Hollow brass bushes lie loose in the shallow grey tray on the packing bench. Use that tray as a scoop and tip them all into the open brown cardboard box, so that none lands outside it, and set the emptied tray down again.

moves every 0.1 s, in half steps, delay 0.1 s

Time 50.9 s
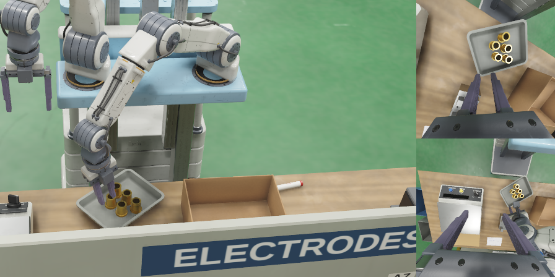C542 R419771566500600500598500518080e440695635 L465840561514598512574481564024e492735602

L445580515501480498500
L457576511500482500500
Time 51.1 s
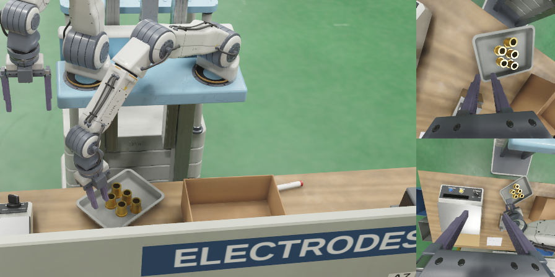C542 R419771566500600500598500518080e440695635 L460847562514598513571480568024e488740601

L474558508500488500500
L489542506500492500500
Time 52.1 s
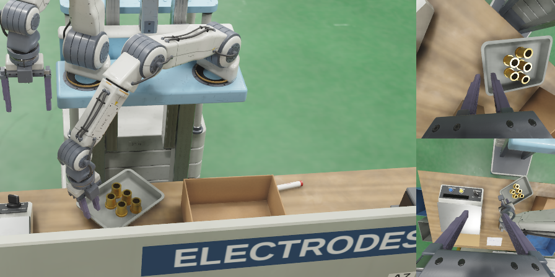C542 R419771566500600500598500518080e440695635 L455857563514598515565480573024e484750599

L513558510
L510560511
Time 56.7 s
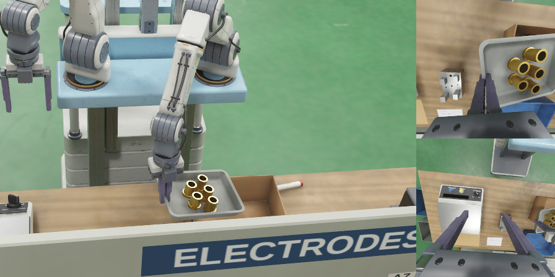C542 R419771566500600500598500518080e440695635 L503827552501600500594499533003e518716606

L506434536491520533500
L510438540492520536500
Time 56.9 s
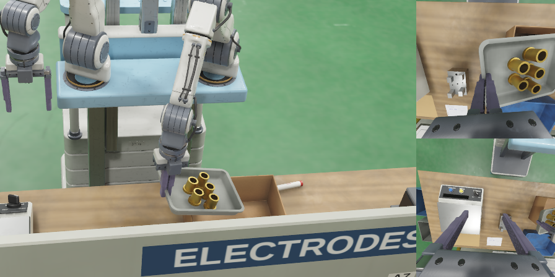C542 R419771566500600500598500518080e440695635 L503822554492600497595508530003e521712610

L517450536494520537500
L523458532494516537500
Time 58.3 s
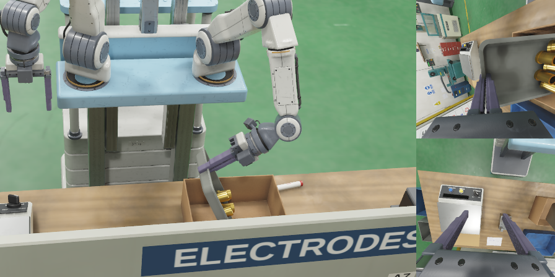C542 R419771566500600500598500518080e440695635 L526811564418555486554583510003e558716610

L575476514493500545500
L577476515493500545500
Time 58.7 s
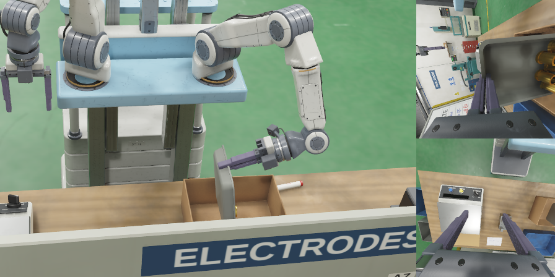C542 R419771566500600500598500518080e440695635 L538808566407532484531595506003e573726608

L570490514492500542500
L562494513493500539500
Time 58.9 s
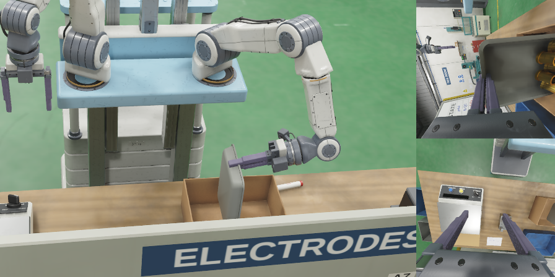C542 R419771566500600500598500518080e440695635 L544807567403520484519598504003e579733607

L550498510496500529500
L536500508496500523500
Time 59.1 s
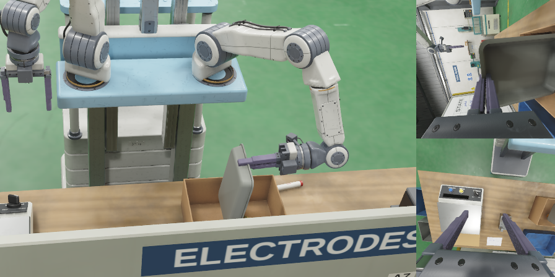C542 R419771566500600500598500518080e440695635 L549806568402508483508600502003e585739607

L523502504
hold
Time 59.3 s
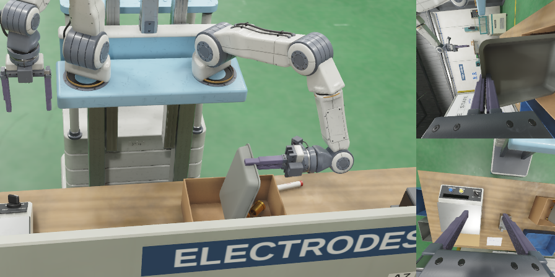C542 R419771566500600500598500518080e440695635 L553807569401501483501600501003e588744607

L502500501498498504500
L500498500498500504500
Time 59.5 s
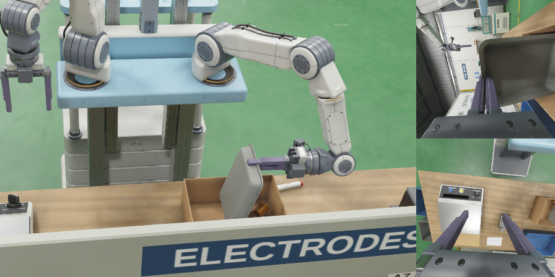C542 R419771566500600500598500518080e440695635 L554807569401498483498600500003e589746607

hold
L500500500500500504500
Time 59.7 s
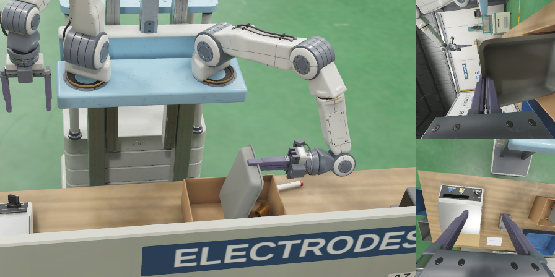C542 R419771566500600500598500518080e440695635 L554807569402498483498600500003e589746607

hold
hold
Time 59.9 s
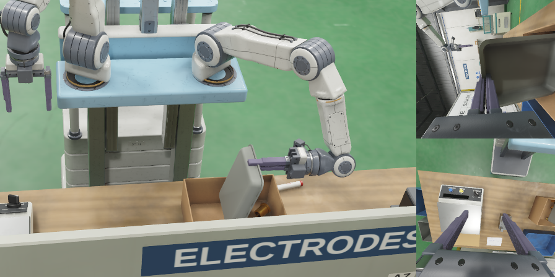C542 R419771566500600500598500518080e440695635 L555807569402497483497600499003e589747607

L500498500499500502500
hold
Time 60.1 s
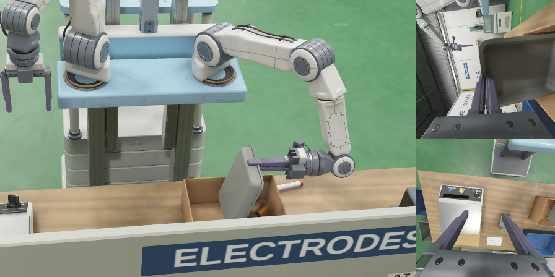C542 R419771566500600500598500518080e440695635 L554807569402496483496600500003e589747607

hold
L484492497501498494500
L468484494502496486500
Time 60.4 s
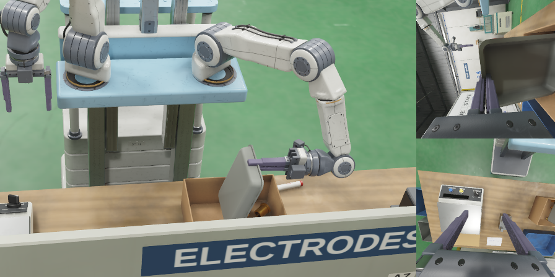C542 R419771566500600500598500518080e440695635 L555807569402496483496600499003e589747607

L445474490504494476500
L431470488507494470500
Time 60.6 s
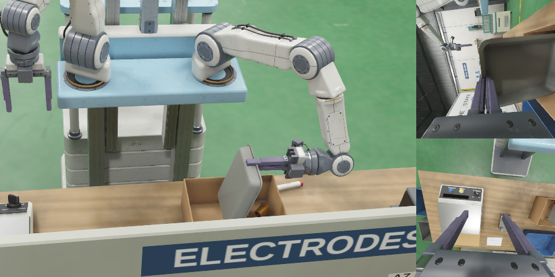C542 R419771566500600500598500518080e440695635 L553806569402499482499600500003e588744607

L415466483508492464500
L405464481509490460500
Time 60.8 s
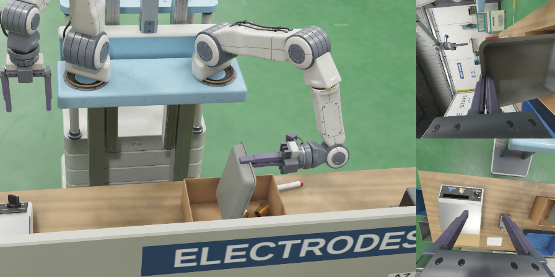C542 R419771566500600500598500518080e440695635 L547804568402507480507600502003e583736608

L395464481511490457500
L389466483512488455500
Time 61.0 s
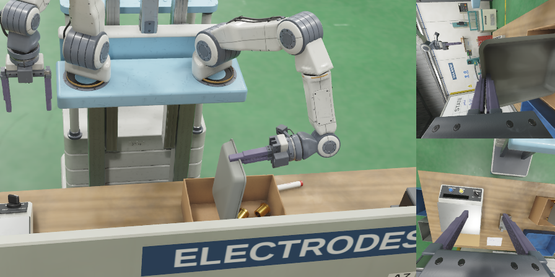C542 R419771566500600500598500518080e440695635 L540801566404518478518598504003e576727610

L386472481513488453500
L385476483513486453500
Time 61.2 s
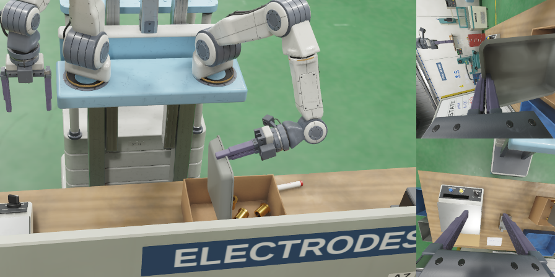C542 R419771566500600500598500518080e440695635 L531798565408531476530595508003e566717613

L387482484514486454500
L388488486516486455500
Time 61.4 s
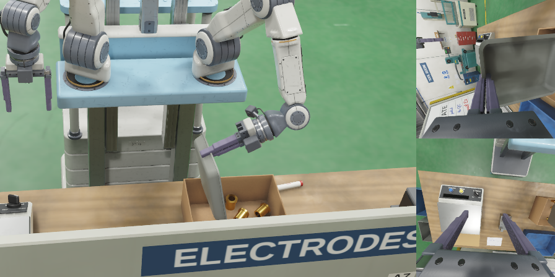C542 R419771566500600500598500518080e440695635 L522797563414544474542590513003e555709618

L391494488515486456500
L395502490515486456500
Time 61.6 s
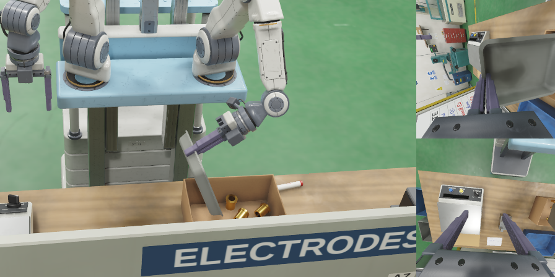C542 R419771566500600500598500518080e440695635 L512796562422556473553583519003e546704624

L400510492516486459500
L405518496516484459500
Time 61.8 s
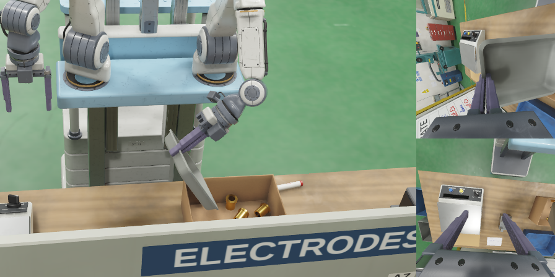C542 R419771566500600500598500518080e440695635 L503796561431567473562574525003e538701629

L409528496518484460500
L415536499517482462500
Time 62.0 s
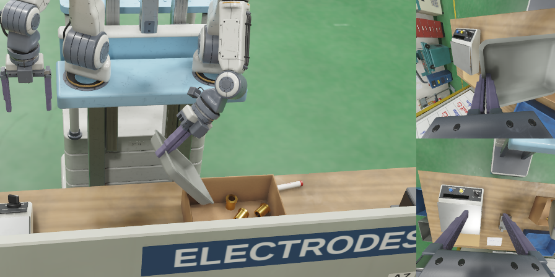C542 R419771566500600500598500518080e440695635 L495797560440576475569565531003e533700631

L419546500519482463500
L422554502519482463500
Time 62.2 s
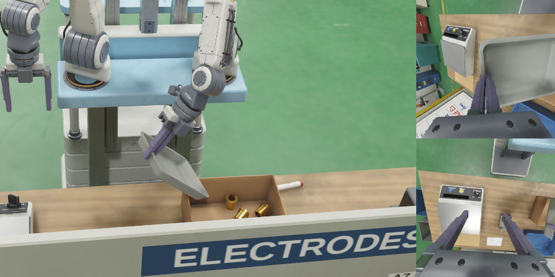C542 R419771566500600500598500518080e440695635 L488800560451584476575555538003e529700631

L428562504519482463500
L431574506521480463500
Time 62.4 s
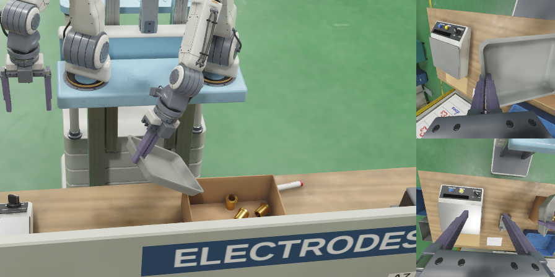C542 R419771566500600500598500518080e440695635 L482804560461590479578545544003e523701628

L437584509522480466500
L440594510522480466500
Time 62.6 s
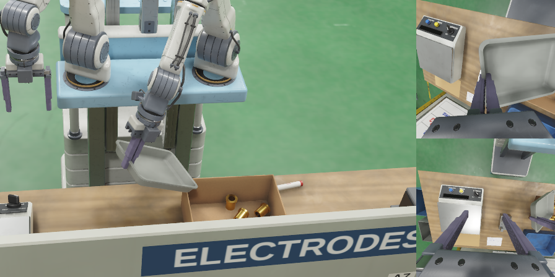C542 R419771566500600500598500518080e440695635 L476810561471594482580534550003e517704624

L446602513524480467500
L450610514524480467500
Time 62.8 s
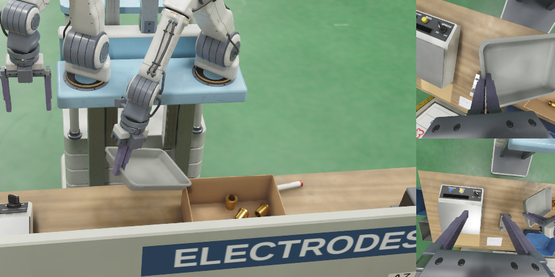C542 R419771566500600500598500518080e440695635 L471817561481597487580523556003e510709619

L454616514524480471500
L458622514523480473500
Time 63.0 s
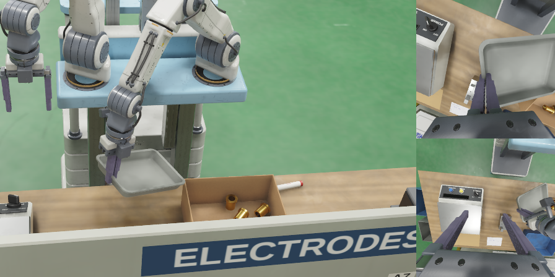C542 R419771566500600500598500518080e440695635 L466826562491599493578511562003e503715613

L464624512522482477500
L471626511519484478500
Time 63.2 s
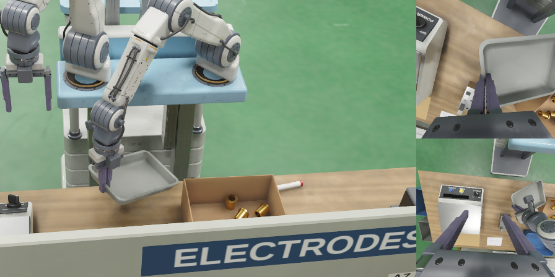C542 R419771566500600500598500518080e440695635 L463836564499600500575501566003e496724608

L478622510517486481500
L485616509516488485500
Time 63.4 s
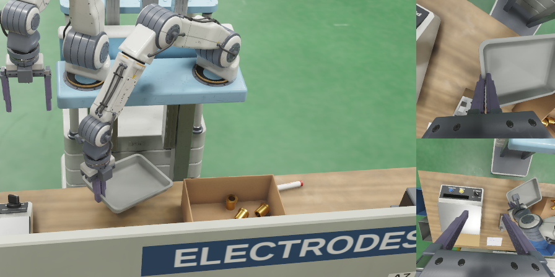C542 R419771566500600500598500518080e440695635 L460847564505600506571493570003e490733604

L491602505512492488500
L495586502509494491500
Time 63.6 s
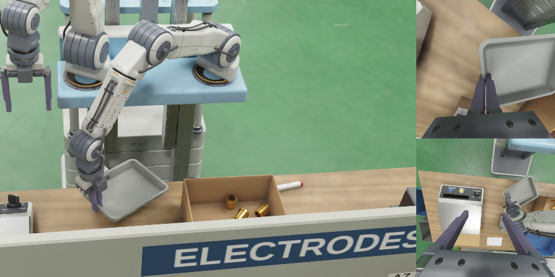C542 R419771566500600500598500518080e440695635 L458856565509599510568486572003e486743600

L497558501
L499536502503498497500
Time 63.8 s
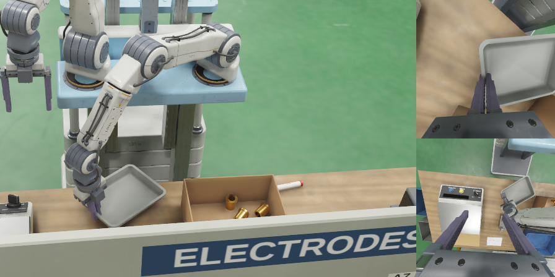C542 R419771566500600500598500518080e440695635 L458864565512598513566482573003e484751598

hold
hold
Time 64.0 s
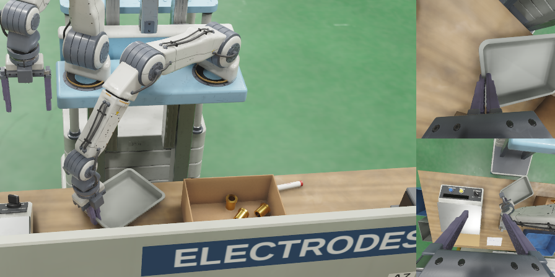C542 R419771566500600500598500518080e440695635 L458868565513598514566481573003e483755597

hold
hold
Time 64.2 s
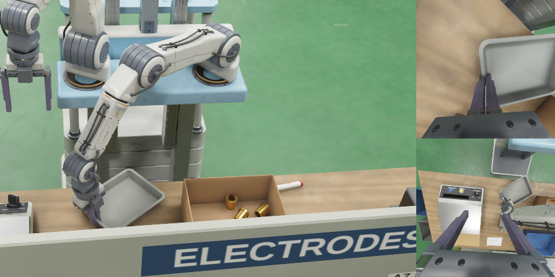C542 R419771566500600500598500518080e440695635 L458869565513598515565480573003e483756597

L500500500500500500522
hold
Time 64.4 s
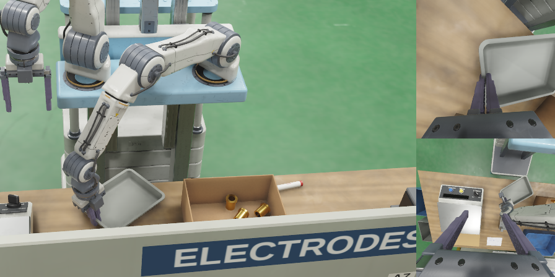C542 R419771566500600500598500518080e440695635 L458869565513598514565480573003e483756597

hold
hold
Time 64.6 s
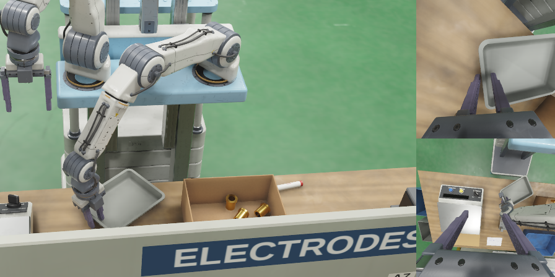C542 R419771566500600500598500518080e440695635 L458869565514598514565480573024e483756597

L497488497
L494468495
L490434489
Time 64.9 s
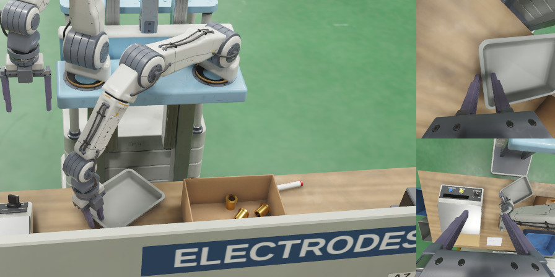C542 R419771566500600500598500518080e440695635 L458869565514598515565480573025e483756597

L487402485
L484380482
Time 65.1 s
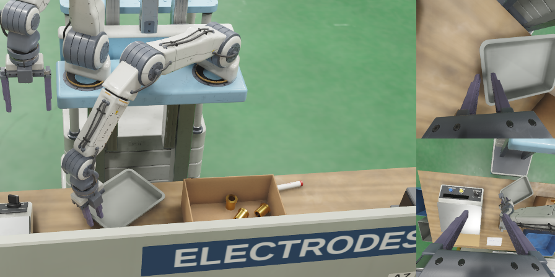C542 R419771566500600500598500518080e440695635 L457865565513598514565480573025e483753598

L484374482
L487396485
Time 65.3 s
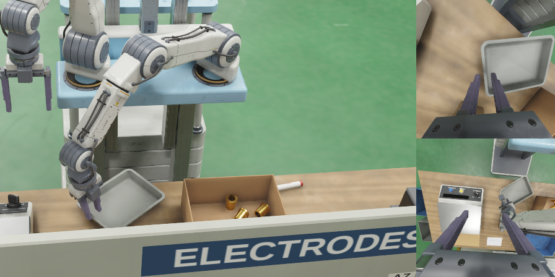C542 R419771566500600500598500518080e440695635 L456856563513598514565481573025e484748599

L493436492
hold
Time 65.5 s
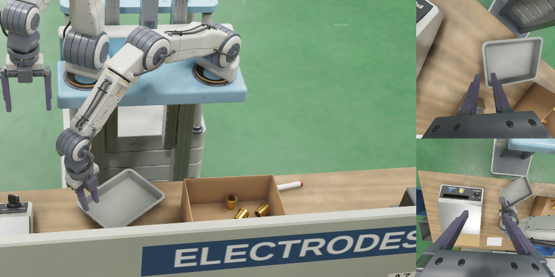C542 R419771566500600500598500518080e440695635 L454846562513598514565481573025e485744601

L500492500
hold
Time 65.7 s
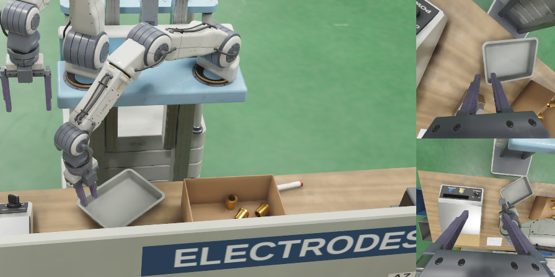C542 R419771566500600500598500518080e440695635 L454842561513598514565480573025e486742601

hold
hold
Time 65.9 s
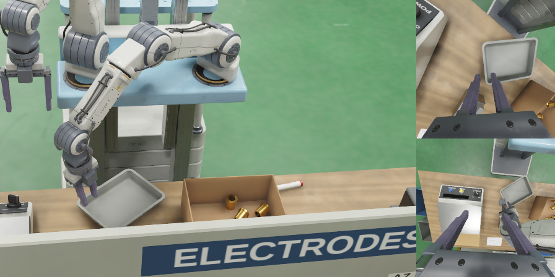C542 R419771566500600500598500518080e440695635 L454842561513598514565480573025e486742601

hold
hold
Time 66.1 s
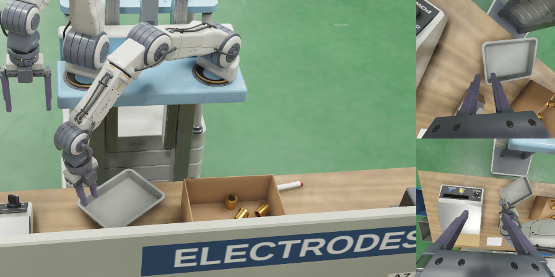C542 R419771566500600500598500518080e440695635 L454842561513598514565480573025e486742601

hold
hold
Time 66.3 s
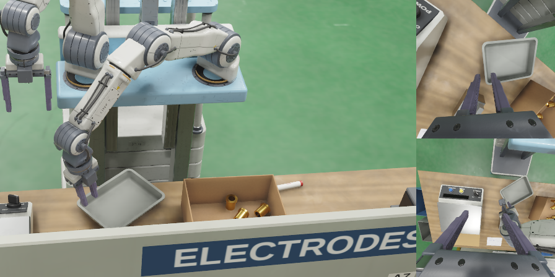C542 R419771566500600500598500518080e440695635 L454842561513598514565480573025e486742601

hold
hold
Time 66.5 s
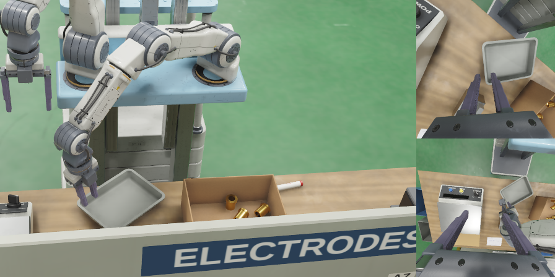C542 R419771566500600500598500518080e440695635 L454842561513598514565480573025e486742601

done
